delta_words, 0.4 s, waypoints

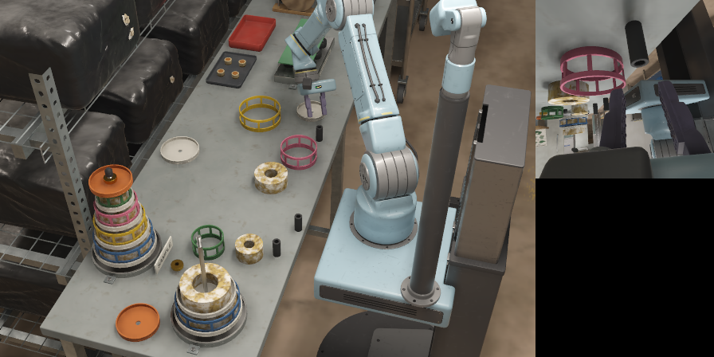R 87 1292 1683, 13 82 -56, 98 0 21, 30. Base. Camera 1382, -2 68 74, 100 3 0

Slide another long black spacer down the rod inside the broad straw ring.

R right 4 down 3 away 7 tipaway 0 B500500500
